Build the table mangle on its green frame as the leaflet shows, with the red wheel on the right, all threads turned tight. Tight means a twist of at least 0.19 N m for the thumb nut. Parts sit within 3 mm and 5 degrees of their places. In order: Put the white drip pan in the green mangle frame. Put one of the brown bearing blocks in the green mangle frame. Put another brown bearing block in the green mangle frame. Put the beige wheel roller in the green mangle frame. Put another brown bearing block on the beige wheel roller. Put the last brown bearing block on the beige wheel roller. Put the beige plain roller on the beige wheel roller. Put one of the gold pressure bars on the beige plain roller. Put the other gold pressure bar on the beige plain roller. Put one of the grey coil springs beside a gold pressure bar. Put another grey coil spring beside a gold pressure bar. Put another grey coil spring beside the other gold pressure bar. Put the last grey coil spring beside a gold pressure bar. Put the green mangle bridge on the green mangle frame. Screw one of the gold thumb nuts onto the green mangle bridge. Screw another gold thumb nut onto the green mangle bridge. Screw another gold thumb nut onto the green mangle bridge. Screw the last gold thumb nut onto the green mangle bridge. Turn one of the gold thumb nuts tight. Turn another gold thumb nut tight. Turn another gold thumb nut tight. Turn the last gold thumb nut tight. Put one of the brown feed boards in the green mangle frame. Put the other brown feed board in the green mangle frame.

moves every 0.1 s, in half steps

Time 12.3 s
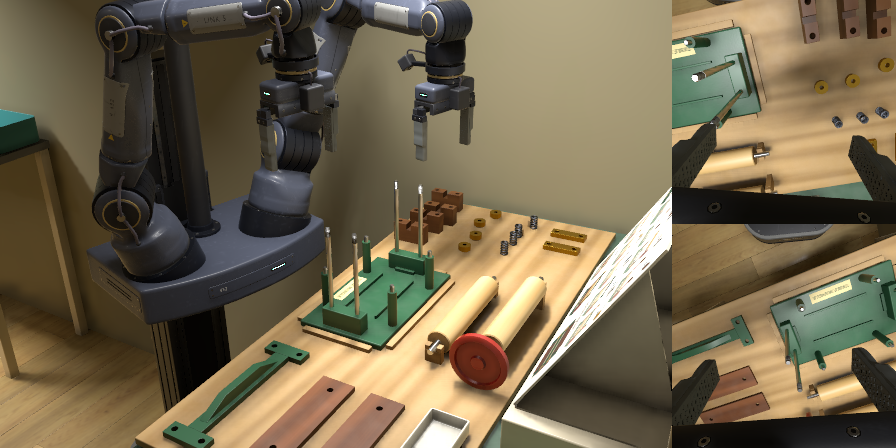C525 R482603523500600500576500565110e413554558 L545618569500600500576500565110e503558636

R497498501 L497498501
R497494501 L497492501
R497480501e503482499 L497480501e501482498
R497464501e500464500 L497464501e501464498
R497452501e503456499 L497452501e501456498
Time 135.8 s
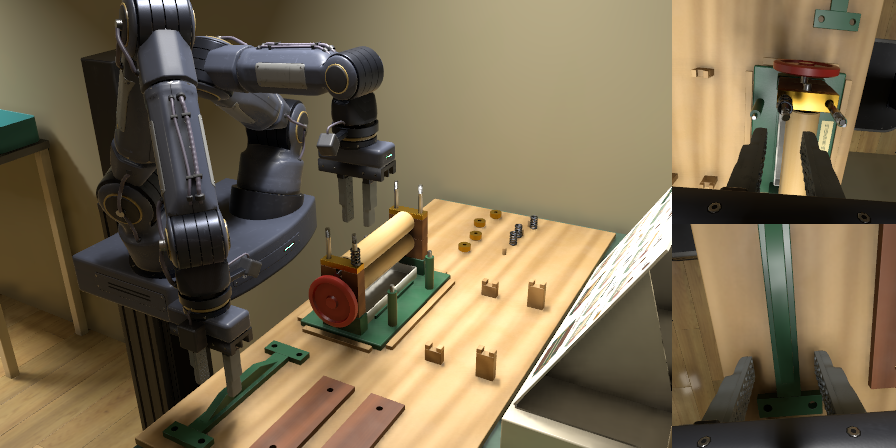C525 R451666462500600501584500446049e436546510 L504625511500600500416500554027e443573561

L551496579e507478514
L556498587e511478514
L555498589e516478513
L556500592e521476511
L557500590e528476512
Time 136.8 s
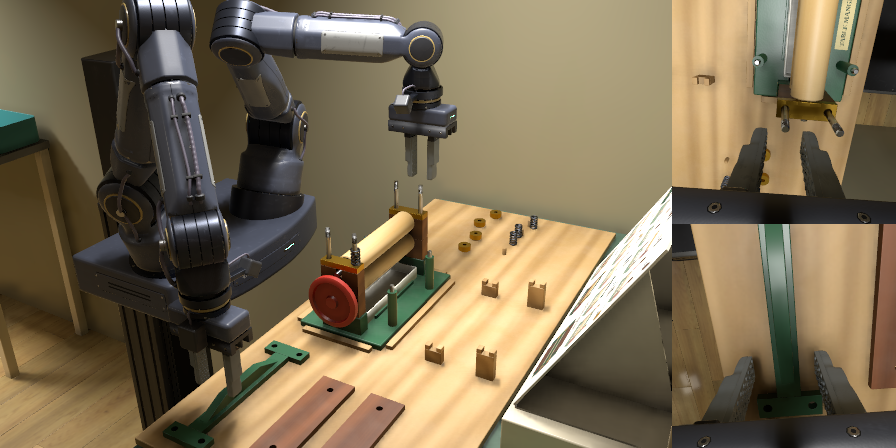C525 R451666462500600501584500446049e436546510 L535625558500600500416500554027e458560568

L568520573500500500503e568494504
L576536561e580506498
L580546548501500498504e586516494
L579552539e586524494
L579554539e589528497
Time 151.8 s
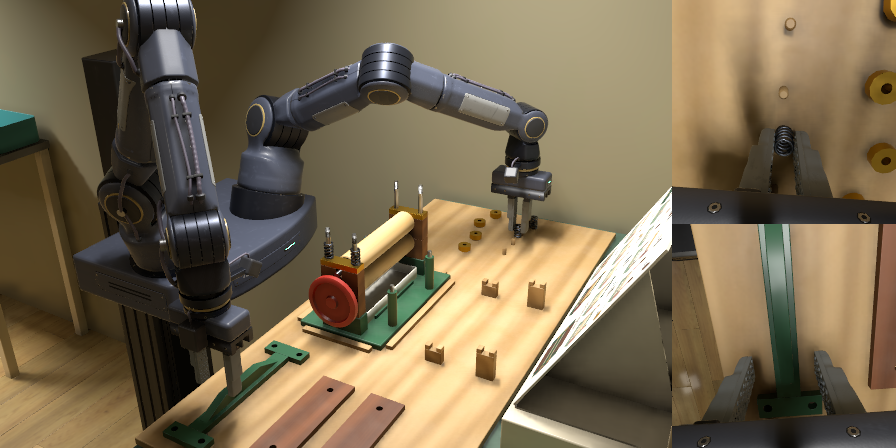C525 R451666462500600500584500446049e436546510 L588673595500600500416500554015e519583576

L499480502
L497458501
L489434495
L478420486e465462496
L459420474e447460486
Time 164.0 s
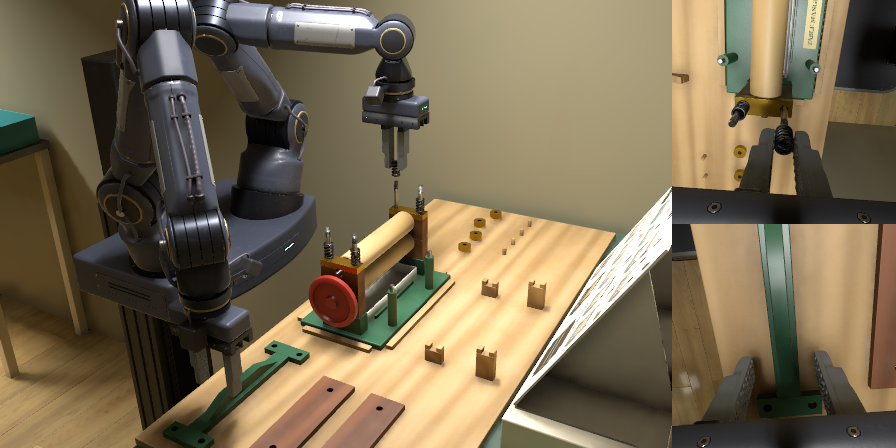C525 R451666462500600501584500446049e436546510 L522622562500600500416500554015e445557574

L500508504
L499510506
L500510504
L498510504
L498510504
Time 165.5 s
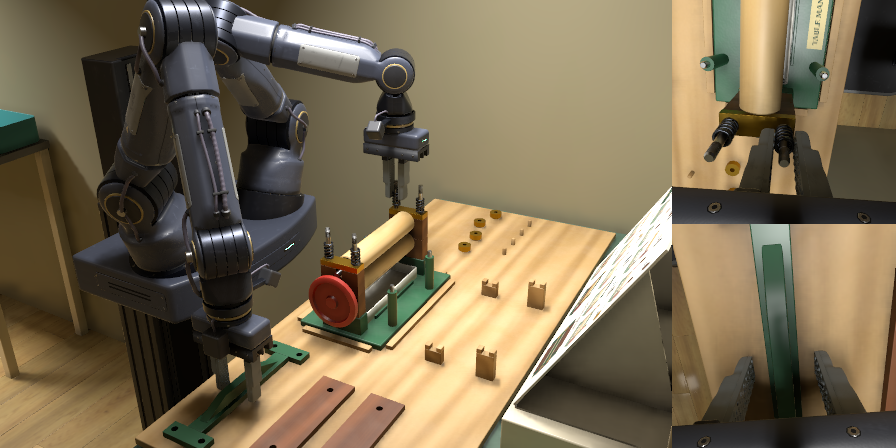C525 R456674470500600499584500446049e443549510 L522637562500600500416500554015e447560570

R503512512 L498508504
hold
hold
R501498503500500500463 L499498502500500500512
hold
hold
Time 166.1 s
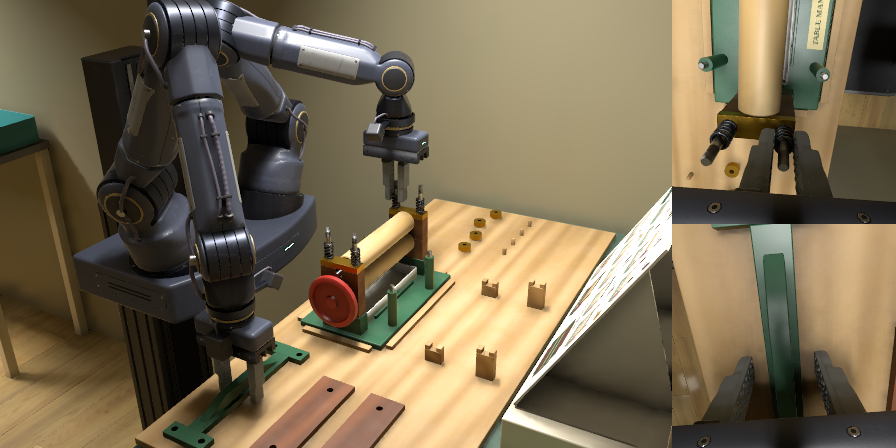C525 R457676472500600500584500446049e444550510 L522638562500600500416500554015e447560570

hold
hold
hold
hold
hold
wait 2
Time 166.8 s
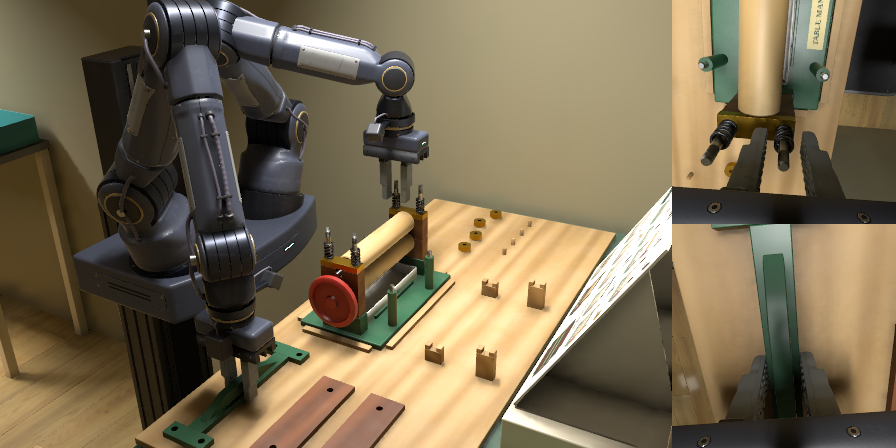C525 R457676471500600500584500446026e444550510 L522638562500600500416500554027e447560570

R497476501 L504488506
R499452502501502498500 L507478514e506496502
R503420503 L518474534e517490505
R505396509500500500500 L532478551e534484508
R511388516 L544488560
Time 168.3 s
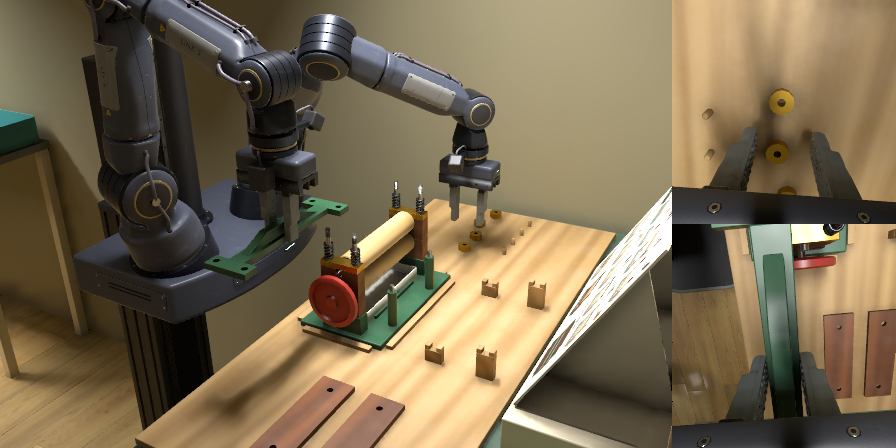C525 R477622494500600500584500445026e416535536 L561664586499600500416499554043e493568568

R571492583 L507550505
R571494583 L499526502
R570494580
R570494580
R569494582 L499498502
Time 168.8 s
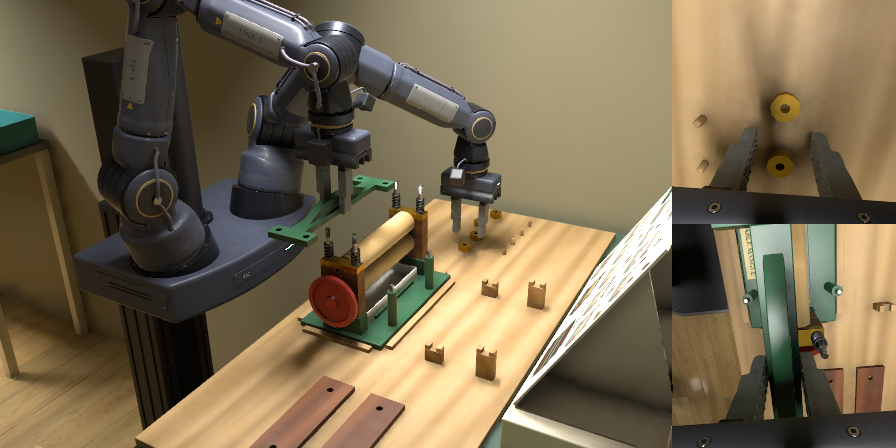C525 R495622514500600500584500445026e429537548 L561669586500600500416500554043e496571567

R569494582
R567494577
R553496563
R539500545
R519510526
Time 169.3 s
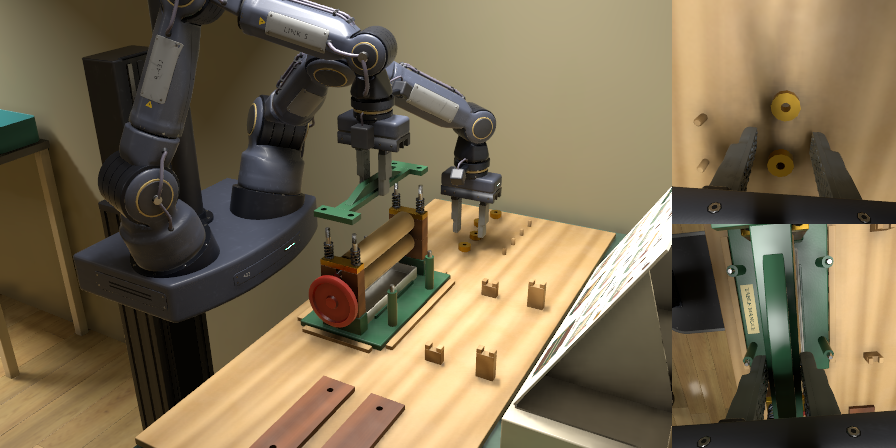C525 R512623534500600500584500446026e440541558 L561669586500600500416500554043e496571567

R507518509
R500514500
hold
hold
R496492500
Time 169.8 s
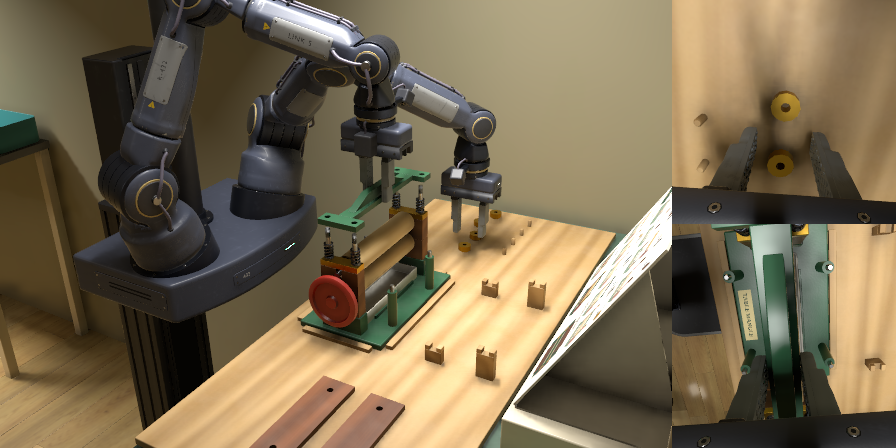C525 R512626534500600500584500445026e442542559 L561669586500600500416500554043e496571567

hold
hold
L496498498
R496494498
L496498498
R496494500
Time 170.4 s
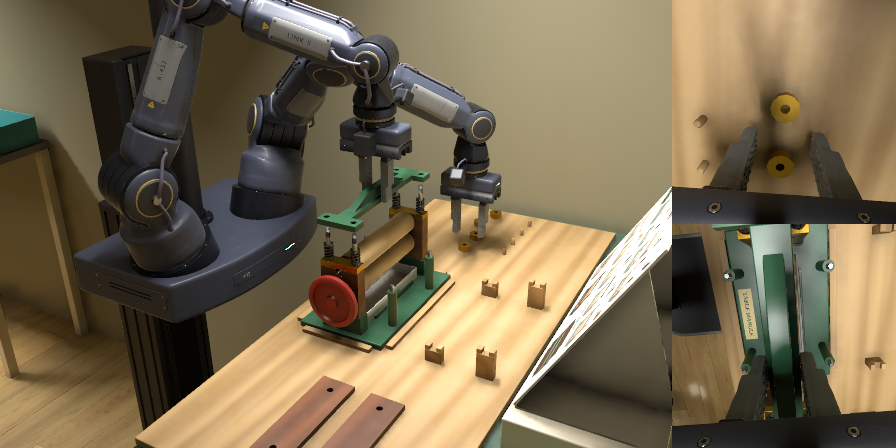C525 R512626534500600500584500445026e441542559 L561669586500600500416500554043e496571567

hold
hold
R497498501
R497502501
R497504501
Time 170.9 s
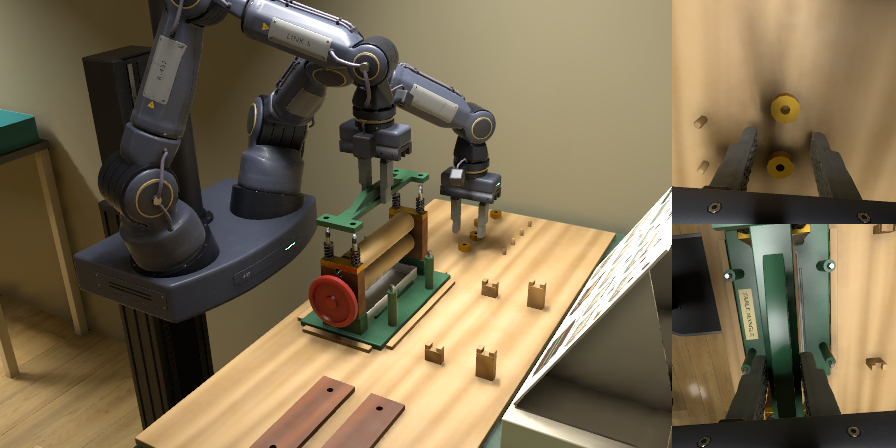C525 R512627534500600500584500445026e441542559 L561669586500600500416500554043e496571567

R497504501498498499500
R496506500
R497506501500500500500
R498504499
R498506499
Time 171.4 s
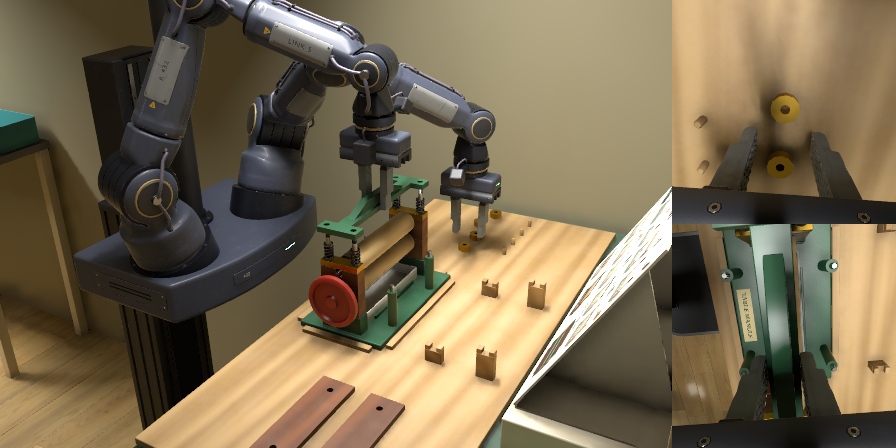C525 R512630534500600500584500446026e442543559 L561669586500600500416500554043e496571567

R497506501
R497506501
R497504501
R497504501
R497504501
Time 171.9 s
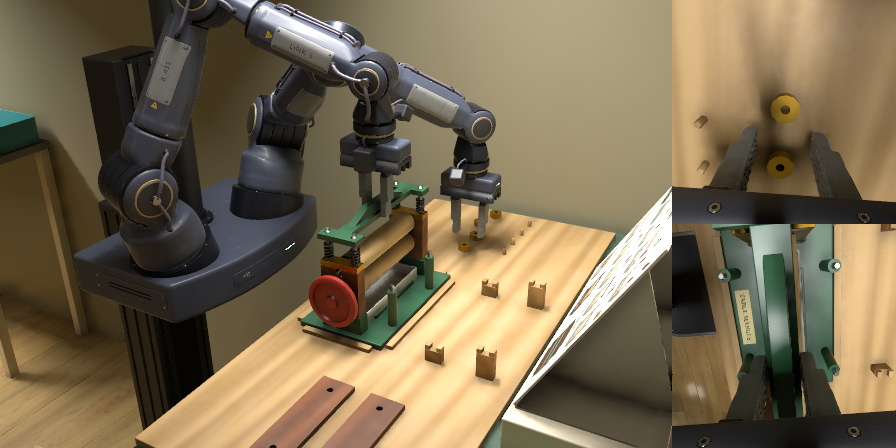C525 R512633534500600500584500446026e443543559 L561669586500600500416500554043e496571567

R497508501e506502492
R497494501e503500499
hold
hold
hold
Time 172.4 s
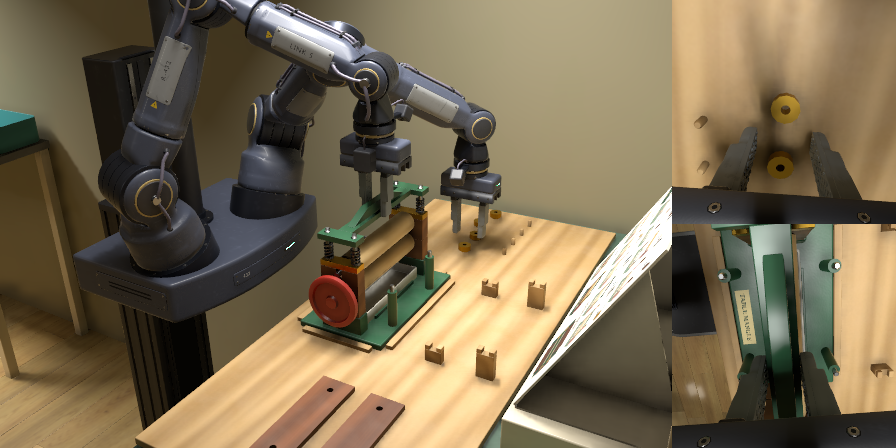C525 R512633534500600500584500446026e443543559 L561669586500600500416500554043e496571567

hold
hold
R497488501
R497480501
R498474499
R498474499
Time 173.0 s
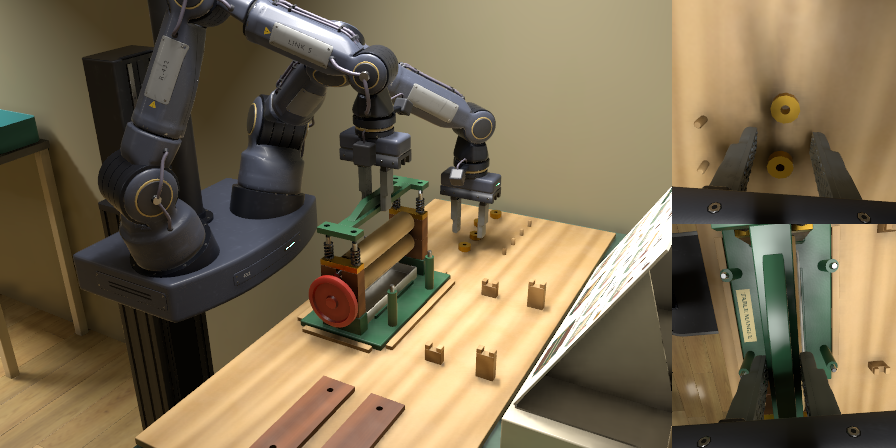C525 R512629534500600500584500446026e442543559 L561669586500600500416500554043e496571567

R497478501
R497480501
R497484501
hold
hold
hold
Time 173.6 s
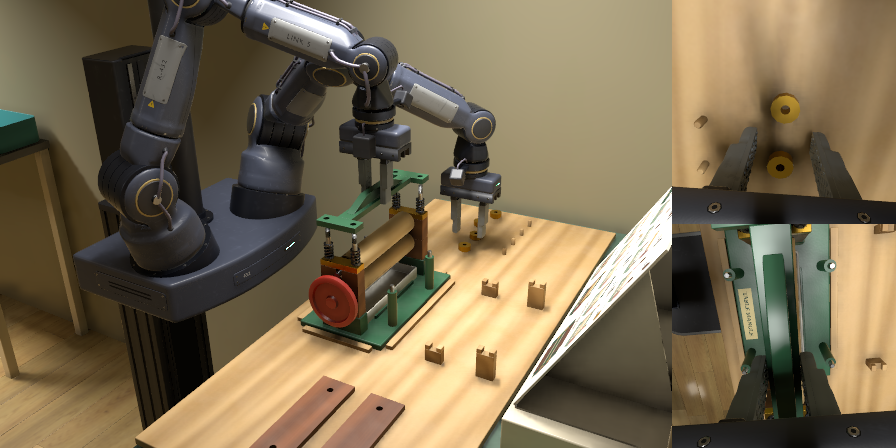C525 R512627534500600500584500446026e441542559 L561669586500600500416500554043e496571567

R498498499
R498502499
R497504501
R497504501
R497504501
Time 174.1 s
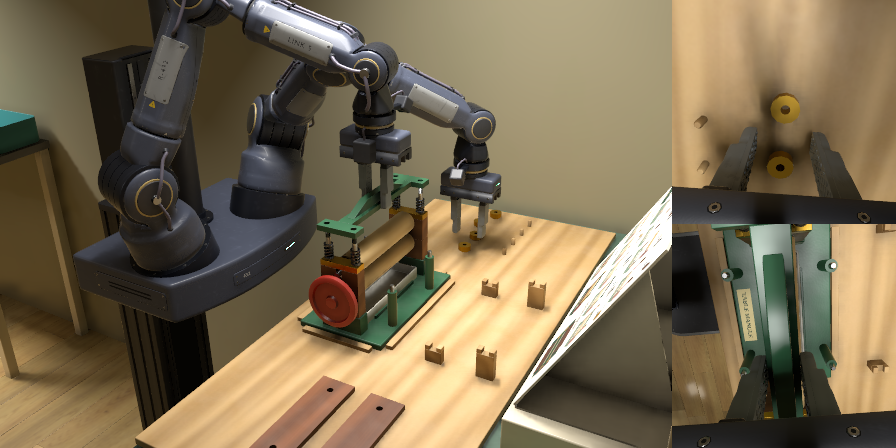C525 R512629534500600500584500446026e442542559 L561669586500600500416500554043e496571567

R497504501
R497506501
R497506501
R497504501
R497504501
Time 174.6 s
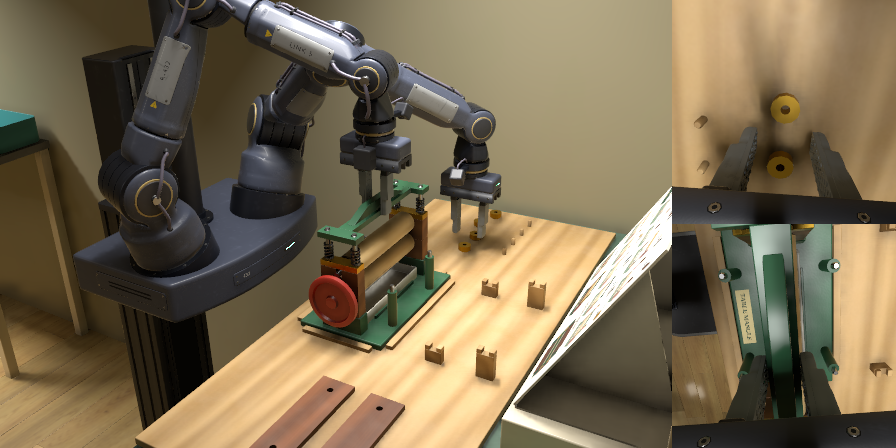C525 R512632534500600500584500446026e443543559 L561669586500600500416500554043e496571567

R498504499
R498504499
R498508499
R498494499
hold
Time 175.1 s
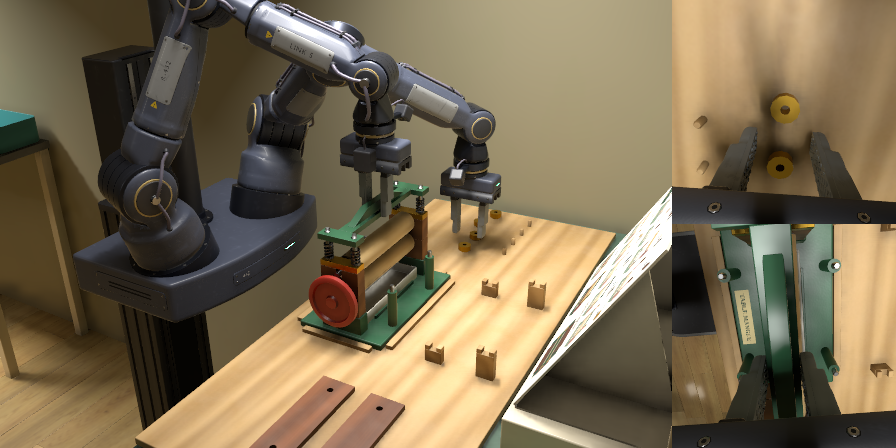C525 R512632534500600500584500446026e444543559 L561669586500600500416500554043e496571567

hold
hold
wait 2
R497488501
R497480501
R497476501
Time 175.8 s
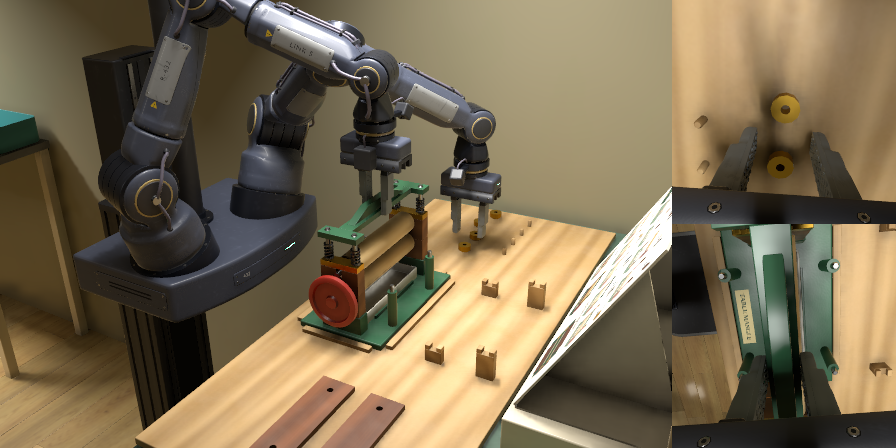C525 R512631534500600500584500446026e443543559 L561669586500600500416500554043e496571567

R497476501
R497476501
R497478501
hold
R498492499
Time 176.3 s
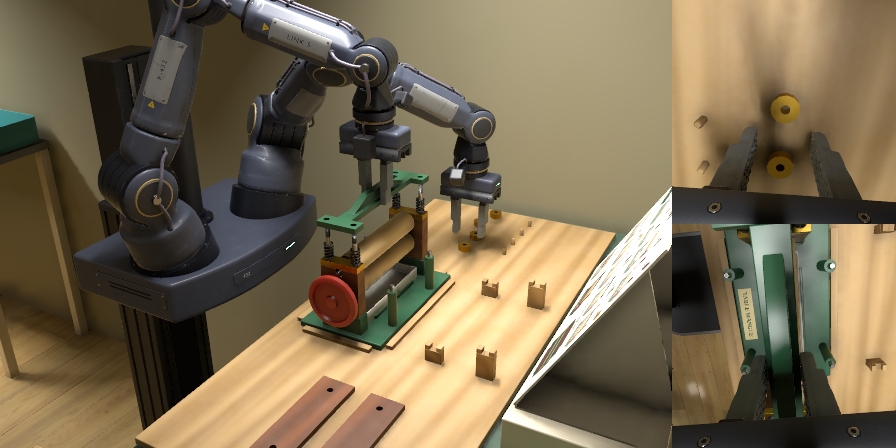C525 R512627534500600500584500446026e441542559 L561669586500600500416500554043e496571567

R498494499
hold
hold
R497498501501500498500
R497504503
R497506503
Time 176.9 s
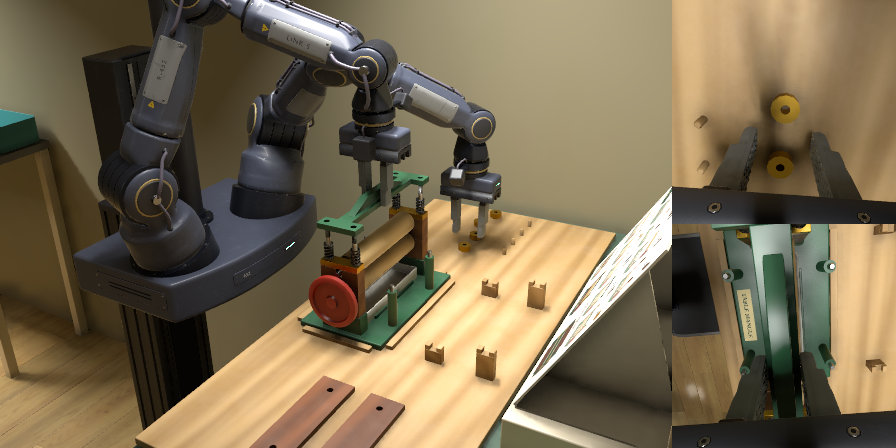C525 R512628534501600500584500446026e441542558 L561669586500600500416500554043e496571567

R497504501498500499500
R498504499
R497504501
R497504501
R497504501
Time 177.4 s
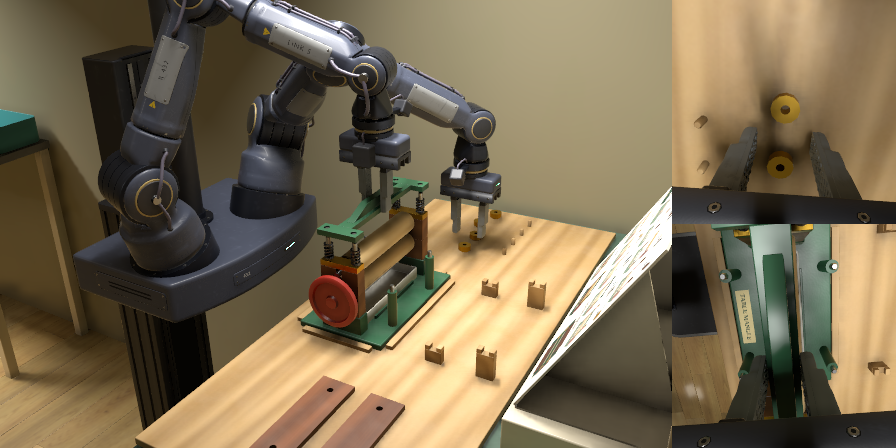C525 R512631534501600499584499446026e442543559 L561669586500600500416500554043e496571567

R497504501
R497504501
R497504501
R497506501e506500492
R497506501e505498485
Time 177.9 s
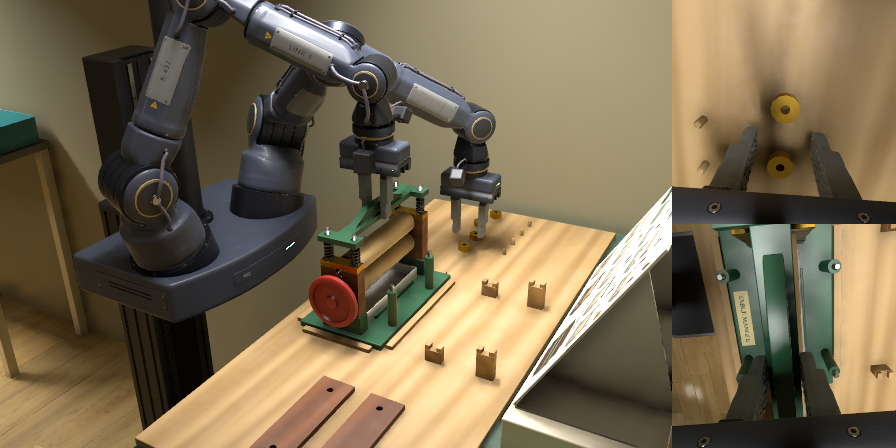C525 R512634534501600499584499446026e443543559 L561669586500600500416500554043e496571567

R498502499e503498484
R497500501
R497496501
hold
hold
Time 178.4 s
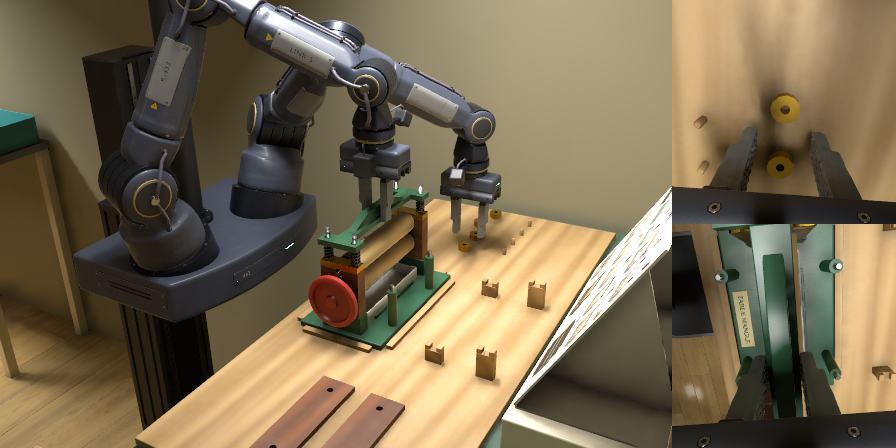C525 R512635534501600499584499446026e444543557 L561669586500600500416500554043e496571567

L491502490e498494506
L485506480e494486508
L485512478500502500500e497492503
L487518484e503498503
L493522491e510500507
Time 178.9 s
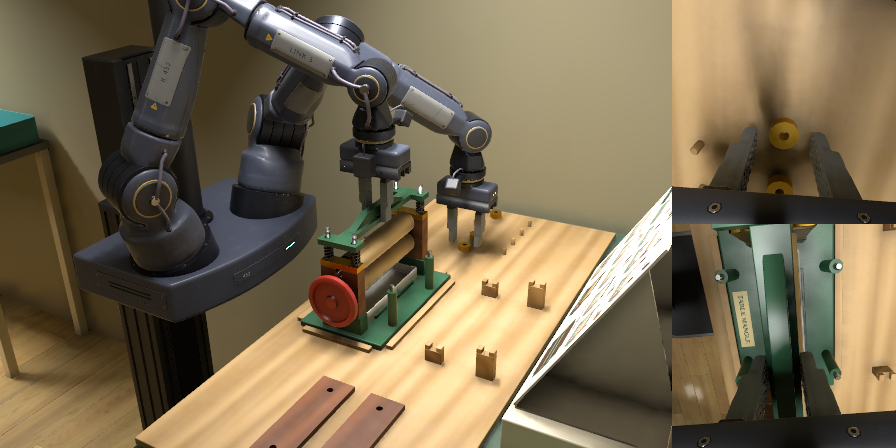C525 R512635534501600499584499446026e444543557 L558673581500600500416500554043e495569568

L494522498e515500506
L497512501
hold
hold
R497500501501500498512 L498498499500500500469
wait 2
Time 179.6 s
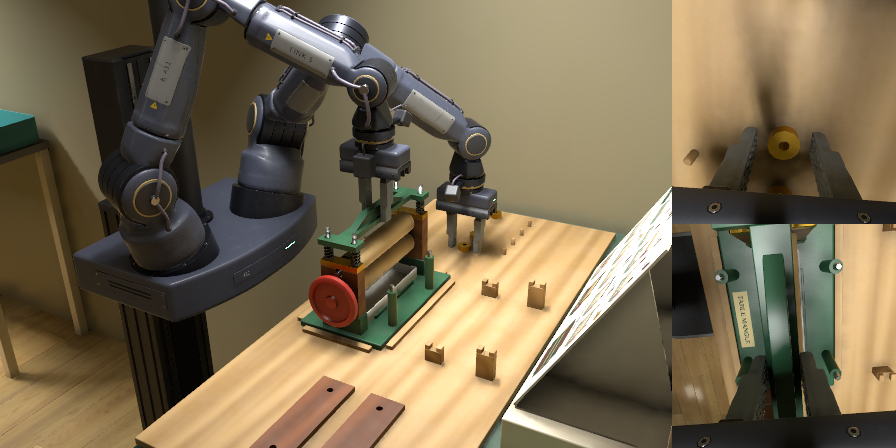C525 R512635534501600500584499446026e444542557 L558675581500600500416500554043e497569569

hold
hold
hold
R498496499
R498478499
R498458499 L497496501
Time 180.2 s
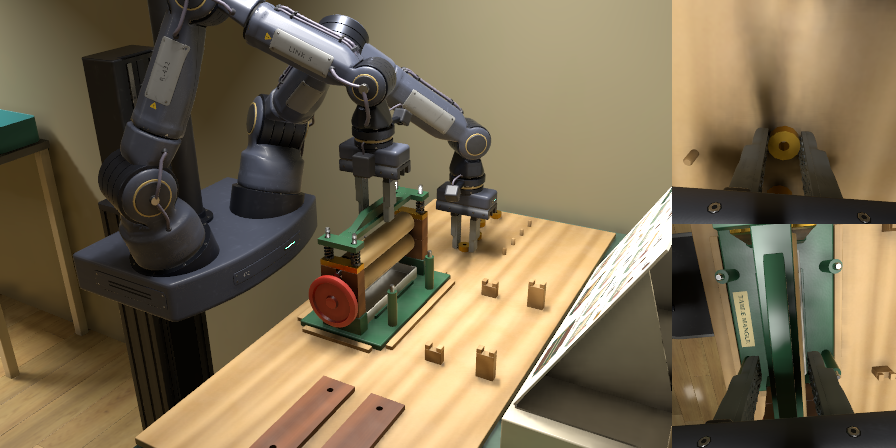C525 R512633534501600500584499446038e443542556 L558675581500600500416500554025e497569569

R493452495 L497478501
R487460485 L498456499
R471474461 L494428493
R457490438 L488408488
R446498420 L479398478e442464512
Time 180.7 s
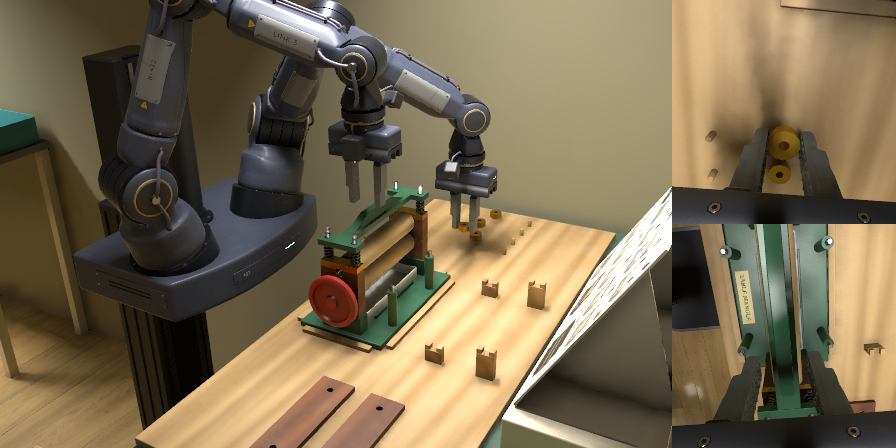C525 R508625528501600500584499446038e436539551 L558664580500600500416500554025e490562572

R440498413 L472404468e440472507
R436498407499498502500 L468404462500500500500e440472509
R438500407499496502500 L467404460
R438502412500486500500 L467408460
R441502415498476499500 L467412460
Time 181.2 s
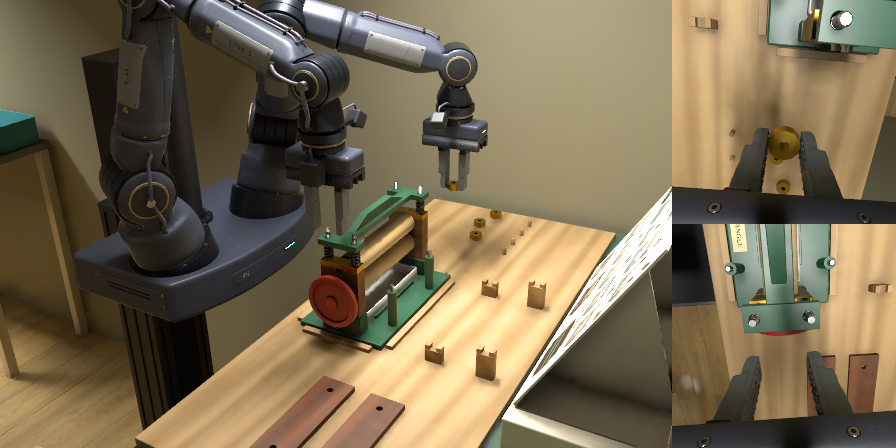C525 R492625503501600500586499448038e427536538 L550637571500600500416500554025e474554575

R445502426498468499500 L462424453
R455502439499464502500 L454446445e456500496
R460502448499464502500 L446470433e456510485
R461502448500462500500 L439488424e453514482
R461502450500462500500 L435496419e456518481
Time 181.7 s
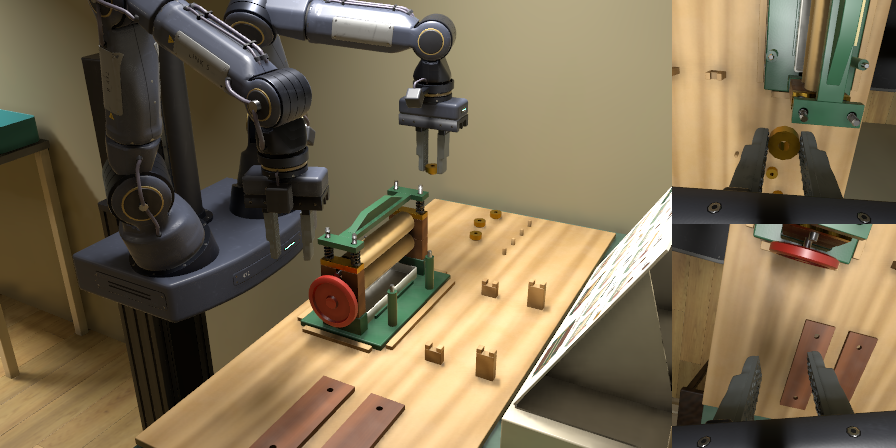C525 R478626483501600501598499482038e421536528 L536622552500600500416500554025e461554574

R461502450497462501500 L433498418
R462502451498464499500 L436498417
R464502452500464500503 L435500419
R462502451499462502500 L434500417e469526480
R462502451499462502500 L434500417e473530477
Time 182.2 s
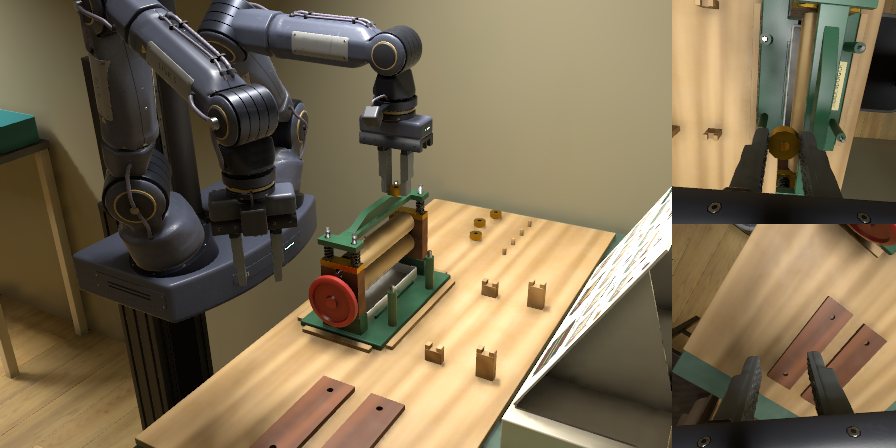C525 R468627470501600501599499514038e418538521 L520622531500600500416500554025e451560569

R462502453500462500500 L435498419e479528478
R463502454498464499500 L438498423
R472500464498472499500 L444500432
R482500477500482500500 L457502449
R490498489499490502500 L474512469
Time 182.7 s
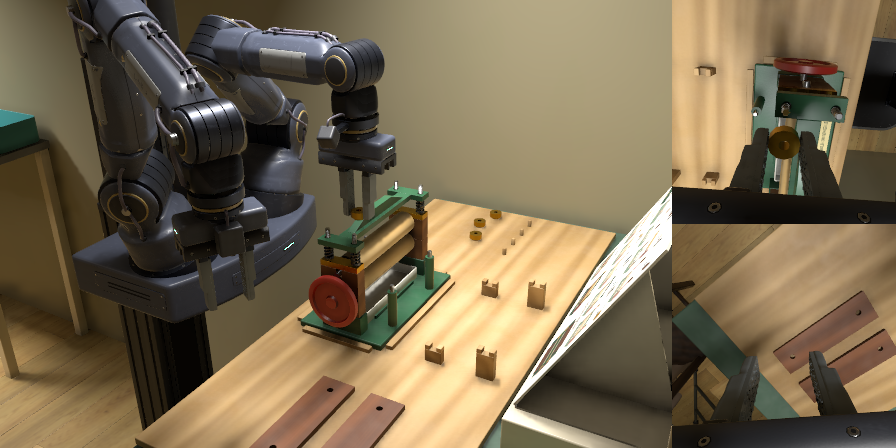C525 R459628457501600501590499544041e418539517 L503622509500600500416500554025e447566564

L488520488
L496514498
hold
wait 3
R500498504
R502498505 L499498506
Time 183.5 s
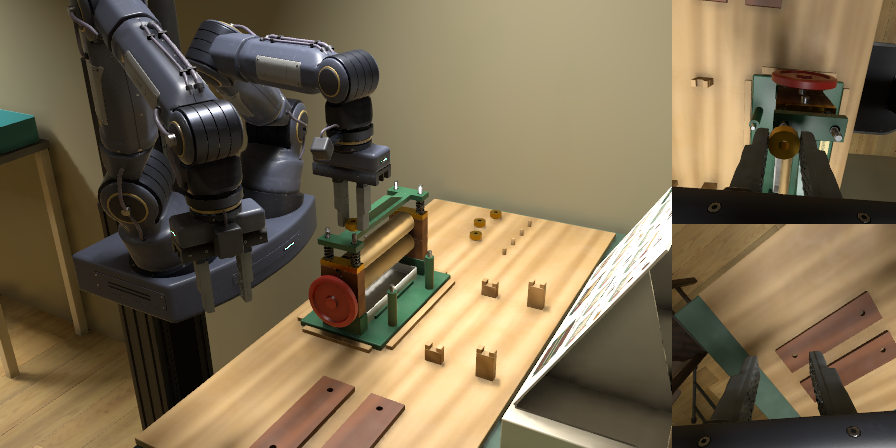C525 R459628457500600500589500546041e418539517 L501625507500600500416500554025e447568563

R502498505
hold
hold
hold
L501500503
L501504503
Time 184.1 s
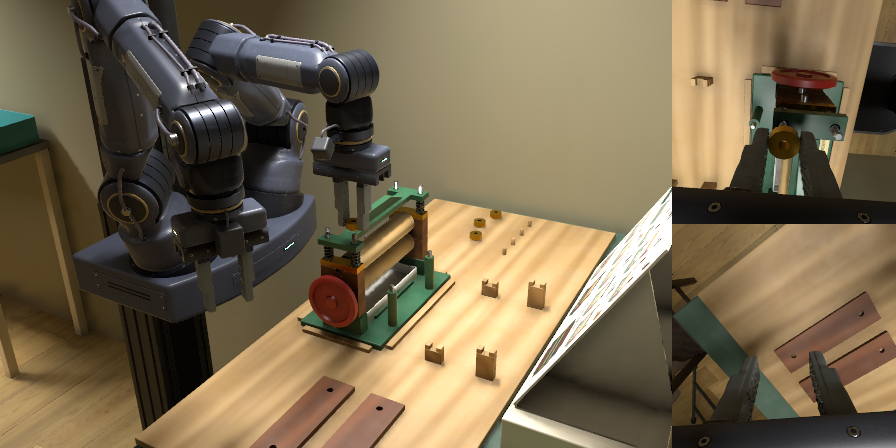C525 R459628457500600500589500546041e418539517 L501626507500600500416500554025e447567563

L501508503
L499510502
L499510502
L499510502
L501510503
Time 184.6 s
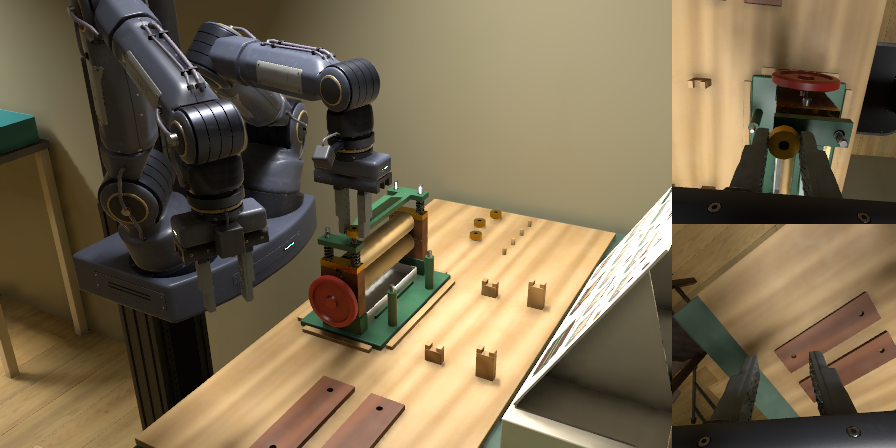C525 R459628457500600500589500546041e418539517 L502629507500600500416500554025e446568563

L500508504
L498508504e494510493
L498506504
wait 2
L501498503
hold
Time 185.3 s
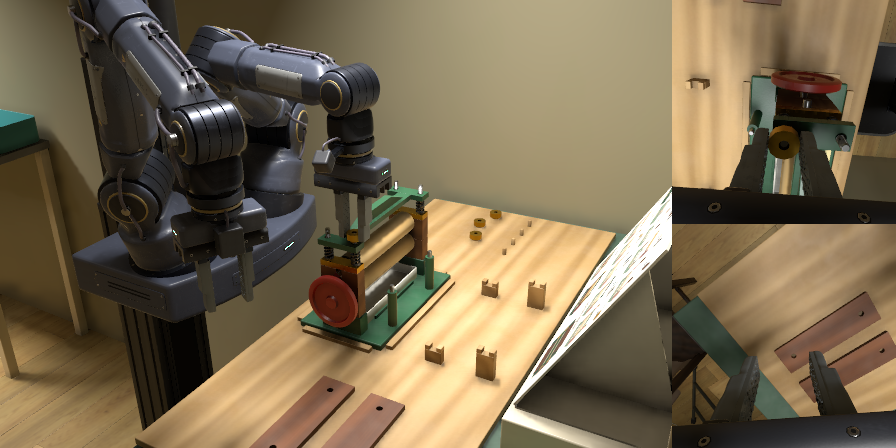C525 R459628457500600500589500546041e418539517 L501630507500600500416500554025e446570562

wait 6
L499498502500500500511
hold
hold
hold
hold
hold
L500498504
L500486504
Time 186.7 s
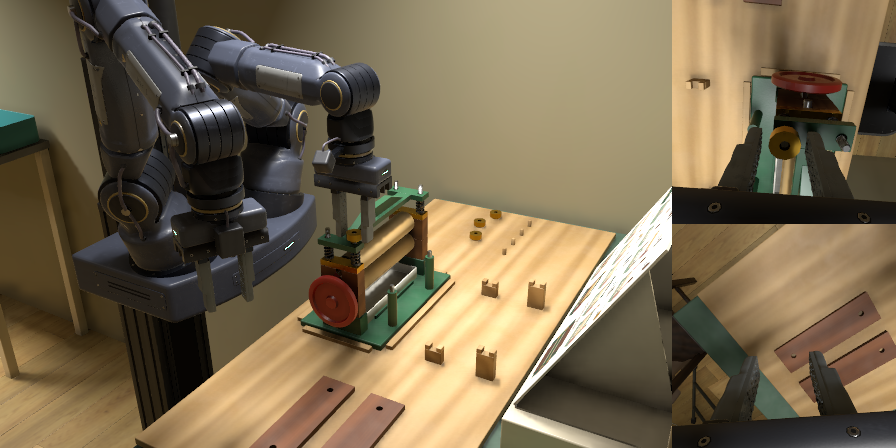C525 R459628457500600500589500546041e418539517 L502630507500600500416500554036e446570562

L500472504
L501470507
L507478514
L520488535
L534496556
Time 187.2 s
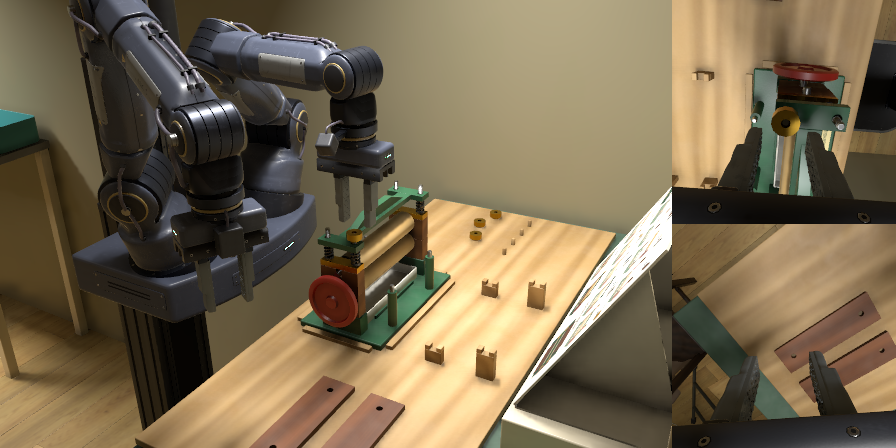C525 R459628457500600500589500546041e418539517 L504625510500600500416500554036e447566564

L546498575e504480517
L554498587e507478518
L555498589e514474519
L557498590e520474520
L557500590e524476519
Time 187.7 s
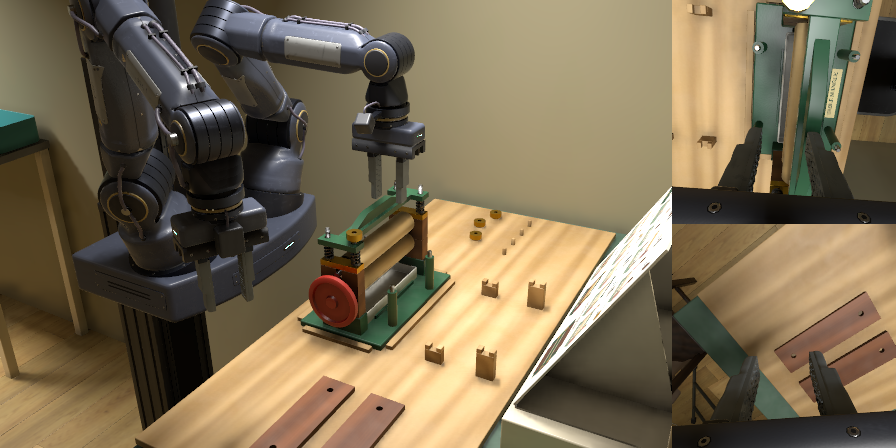C525 R459628457500600500589500546041e418539517 L518625532500600500416500554036e450559570

L559500591e529478519
L558498593e533478519
L557498590
L557504590
L559510591501500498503
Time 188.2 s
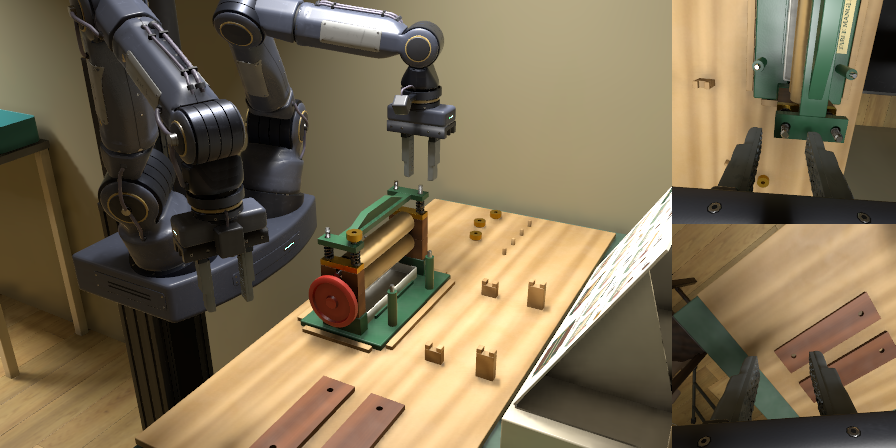C525 R459628457500600500589500546041e418539517 L534625557500600500416500554036e460553576

L559524585e551494507
L559538576500500500504e559502500
L557554569
L557564564
L554568561
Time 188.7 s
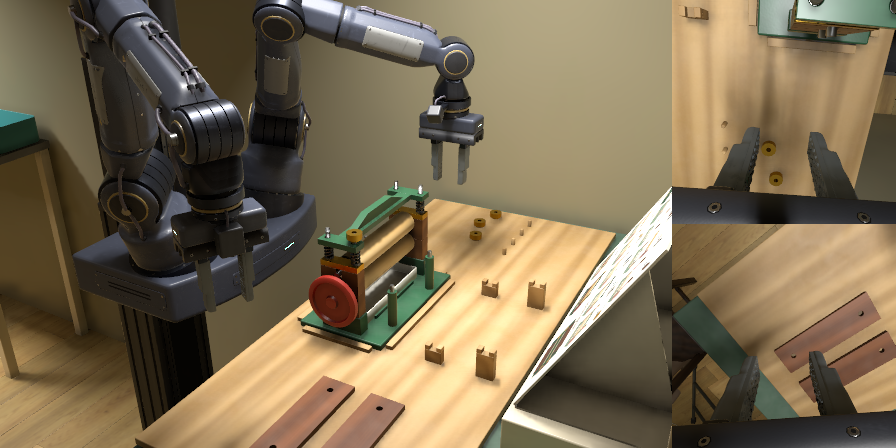C525 R459628457500600500589500546041e418539517 L550637577500600500416500554040e477553577

L551568557501500498503
L553570558
L551570557e579534499
L541574546e569538497
L531578535e563540497
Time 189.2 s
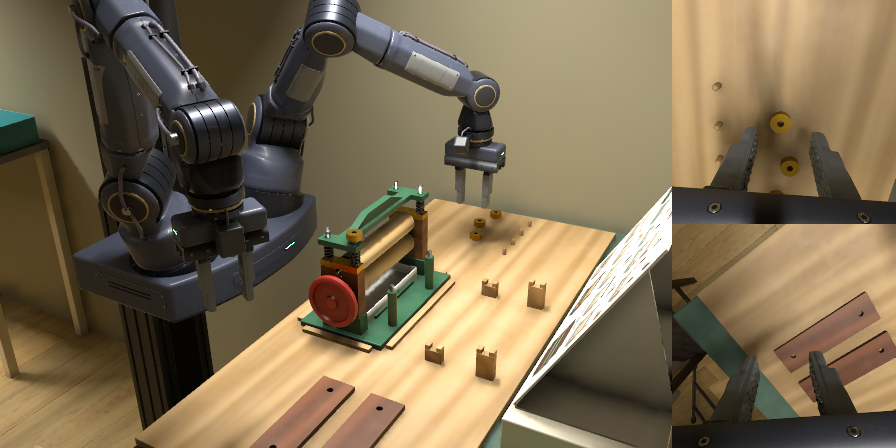C525 R459628457500600500589500546041e418539517 L564657592500600500416500555043e497561577

L515566520
L505550509
L499528502
hold
hold
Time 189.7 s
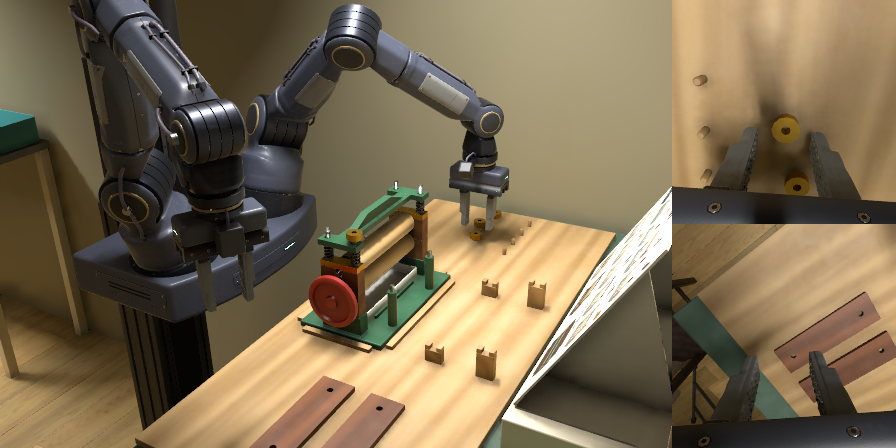C525 R459628457500600500589500546041e418539517 L567669594500600500416500555043e504566577

L499498502
L499500502
L497512501
L495524502
L497528503
L497526501497500501500
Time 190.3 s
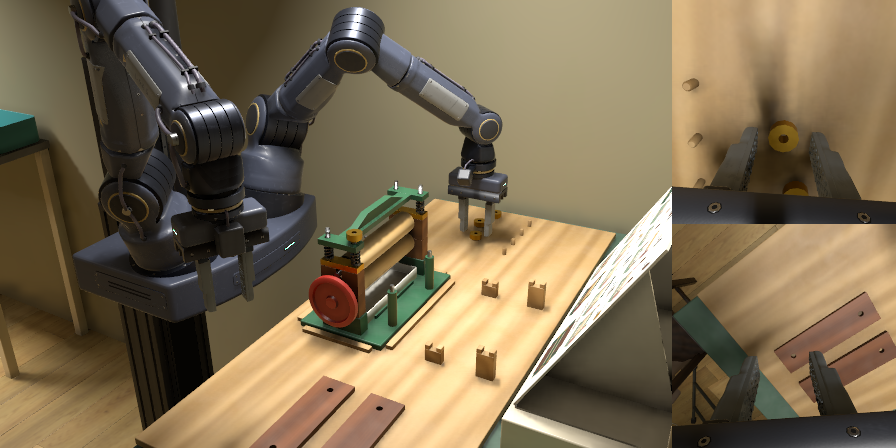C525 R459628457500600500589500546041e418539517 L566673594500600500416500554043e506568576

L499516502
L499504502500500500500
hold
L499498502500500500469
hold
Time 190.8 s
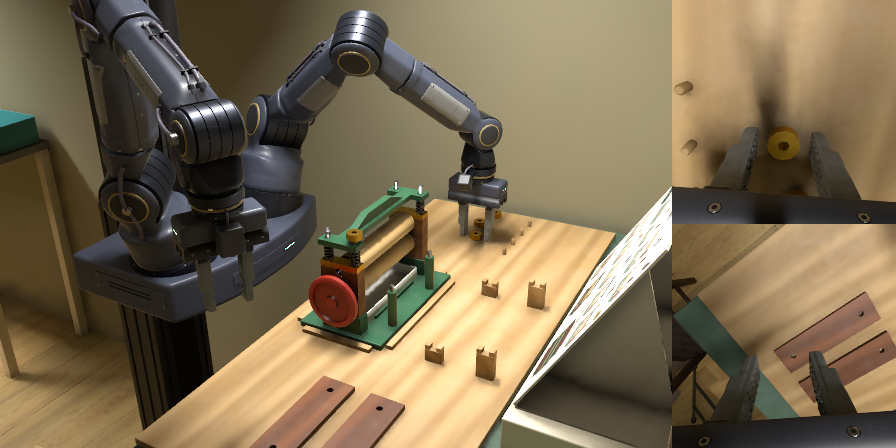C525 R459628457500600500589500546041e418539517 L566675594500600500416500554043e507569576

hold
hold
hold
hold
hold
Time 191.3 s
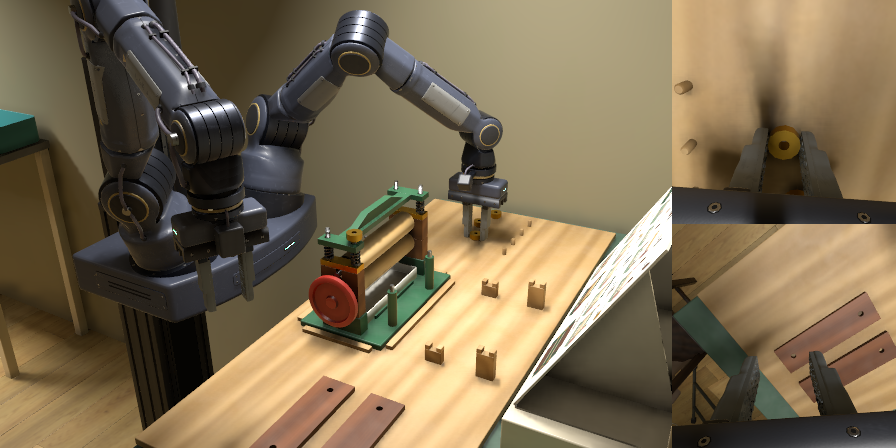C525 R459628457500600500589500546041e418539517 L566676594500600500416500554025e507569576

hold
L497496501
L497482501
L498462499
L493434495e467474501
L486414487e452466501
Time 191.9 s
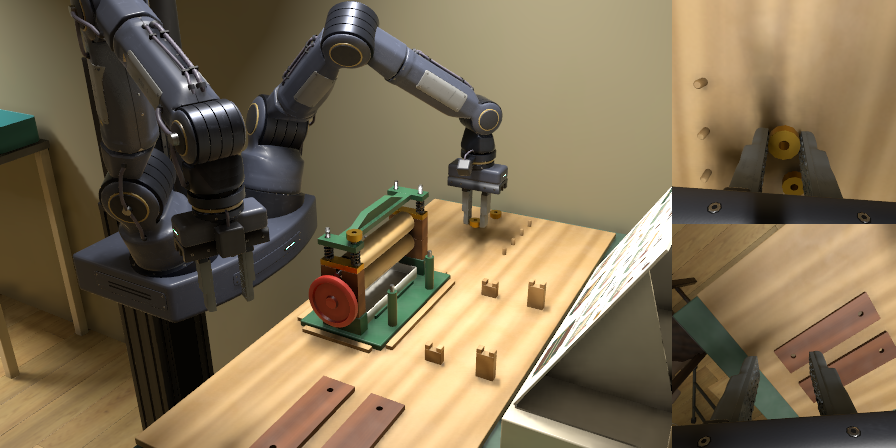C525 R459628457500600500589500546041e418539517 L565665593500600500416500554025e503565577

L473408473e437460499
L458416460
L453422453
L452424451
L452424451
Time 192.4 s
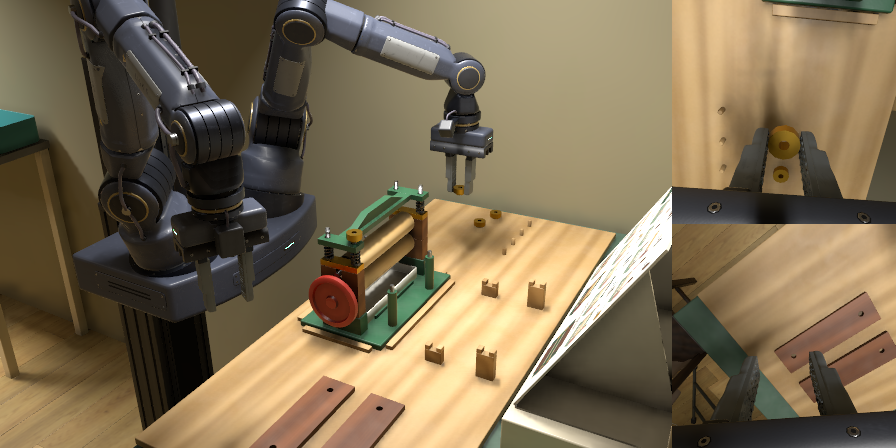C525 R459628457500600500589500546041e418539517 L554642581500600500416500554025e483554577

L450424450e430484500
L450424450
L449426447
L443442445
L437458435
